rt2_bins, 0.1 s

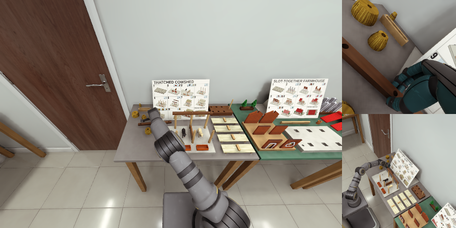R 632 265 14, 0 0 -100, 100 5 0, 13, tips 13 27 104, 20 52 105, 6 53 105. Base. Camera 23 158 661, 74 -2 -68, -2 -100 0

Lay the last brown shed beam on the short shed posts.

0 128 128 145 128 128 128 255 128 128 128 128 128 128 128 128 128 128 128 128
